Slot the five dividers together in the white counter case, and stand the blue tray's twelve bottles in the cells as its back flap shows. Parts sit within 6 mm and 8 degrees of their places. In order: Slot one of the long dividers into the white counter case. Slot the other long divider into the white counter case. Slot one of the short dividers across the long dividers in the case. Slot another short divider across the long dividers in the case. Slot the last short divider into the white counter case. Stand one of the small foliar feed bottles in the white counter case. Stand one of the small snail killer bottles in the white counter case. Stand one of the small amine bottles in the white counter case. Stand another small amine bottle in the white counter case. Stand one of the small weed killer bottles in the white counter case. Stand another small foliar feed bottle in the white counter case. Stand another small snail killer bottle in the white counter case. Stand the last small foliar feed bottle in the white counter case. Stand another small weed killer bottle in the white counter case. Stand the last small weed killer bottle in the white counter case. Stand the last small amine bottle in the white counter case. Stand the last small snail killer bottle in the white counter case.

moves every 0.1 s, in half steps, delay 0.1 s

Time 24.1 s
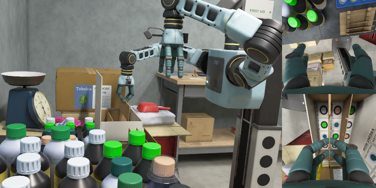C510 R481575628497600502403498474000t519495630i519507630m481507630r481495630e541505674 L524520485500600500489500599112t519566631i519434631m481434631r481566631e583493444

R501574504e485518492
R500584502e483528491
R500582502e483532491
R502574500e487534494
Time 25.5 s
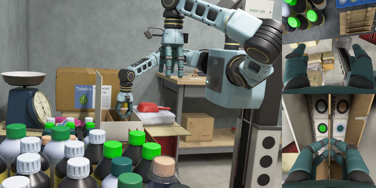C510 R481597628498600499403498474000t519494630i519508630m481507630r481494631e538513673 L524520485500600500489500599112t519566631i519434631m481434631r481566631e583493444

R504446486t500495500i500505500m500505500r500495500
R509442471t500493500i500506500m500506500r500493500
R514448437i500504500m500504500
R519458404
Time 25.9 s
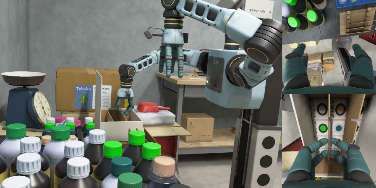C510 R481590626498600499403497474008t519489631i519513631m481512631r481489631e539511674 L524520485500600500489500599112t519566631i519434631m481434631r481566631e583493444

R524472376500500498500e451476442
R528484363e443480428
R529492357e440482416
R531498357e442488408
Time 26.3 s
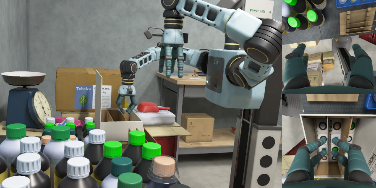C510 R485585609498600500403498474013t519486631i519515631m481514631r481485631e532508666 L524520485500600500489501599112t519566631i519434631m481434631r481566631e583493444

R531502357500502498500
R531506357
R531508357
R529508357e464508385
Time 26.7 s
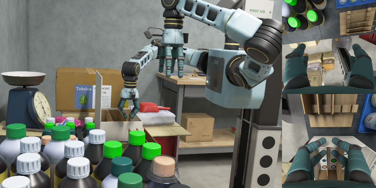C510 R489585585499600501403499475013t519486631i519515631m481514631r481485631e523506650 L524520484500600500489501599112t519566631i519434631m481434631r481566631e583493444

R529508357498500500500e471510378
R528508361e479512375
R526510373498500500500e488520387
R524510388e496520400
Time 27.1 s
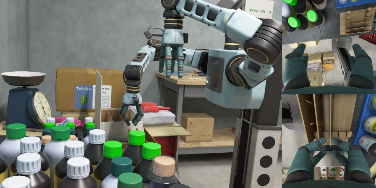C510 R494586562500600501403500475013t519486631i519515631m481514631r481485631e518508630 L524520484500600500489500599112t519566631i519434631m481434631r481566631e583493444

R519510418e500518425
R513508443e502514448
R507504471e502506472
Re500508486
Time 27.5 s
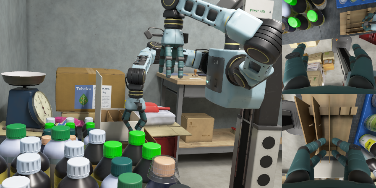C510 R497588546500600501403500475013t519486631i519515631m481514631r481485631e517510616 L524520484500600500489500599112t519566631i519434631m481434631r481566631e583493444

hold
hold
hold
hold
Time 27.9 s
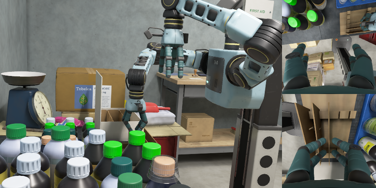C510 R497588544500600500403500475013t519486631i519515631m481514631r481485631e517511615 L524520484500600500489500599112t519566631i519434631m481434631r481566631e583493444

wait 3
R501500504
hold
R501500504
hold
hold
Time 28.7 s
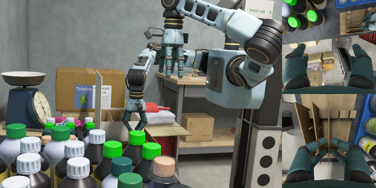C510 R497589544500600500403500475013t519486631i519515631m481514631r481485631e517511615 L524520484500600500489500599112t519566631i519434631m481434631r481566631e583493444

R502508502
R501520504
R499530504
R499534504t500504500i500496500m500496500r500505500
R502530502
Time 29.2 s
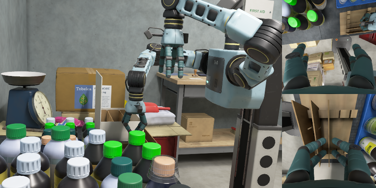C510 R497591545500600500403500475013t519486631i519515631m481514631r481485631e517513615 L524520484500600500489500599112t519566631i519434631m481434631r481566631e583493444

R502522502498500500500t500504500i500496500r500505500
R502512502t500504500i500496500m500496500r500505500
Rt500504500i500496500m500496500r500505500
Rt500504500i500496500m500496500r500505500
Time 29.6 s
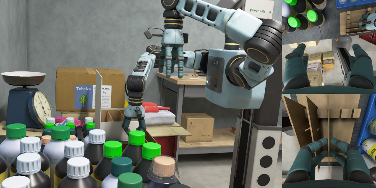C510 R497596545500600500403500475004t519490631i519510631m481510631r481491631e517515615 L524520484500600500489500599112t519566631i519434631m481434631r481566631e583493444

Rt500501500i500499500m500501500r500501500
Rt500507496i500487494m500487494r500513493
Rt500516491i500475485m500475485r500525484
R502488500t500521487i500467477m500467477r500533476
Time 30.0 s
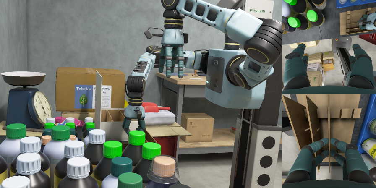C510 R497596545500600500403500475000t519493630i519508631m481508630r481494631e517515615 L524520484500600500489500599112t519566631i519434631m481434631r481566631e583493444

R502466500e502478500
R501440504500496500500i500469478m500469478r500531478
R500420510500490500500
R496410524500480500500
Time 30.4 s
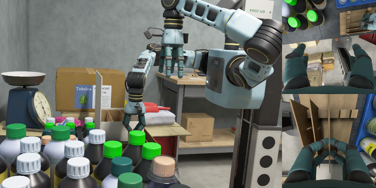C510 R497590545500600500403500474000t519494629i519507630m481507630r481495630e517513615 L524520484500600500489500599112t519566631i519434631m481434631r481566631e583493444

R491408545500472500500
R483416568500464500500
R478426590500458500500e508466578
R474440603502454500500e513472587
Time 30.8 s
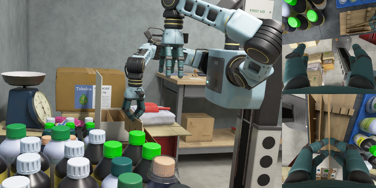C510 R495576552500600499409500459000t519494629i519507630m481507630r481495630e518506623 L524520484500600500489500599112t519566631i519434631m481434631r481566631e583493444

R473452609502452500500e516480590
R474466611502450498500e518492588
R475474609502448498500e523498587
R477482608502448498500e524502579
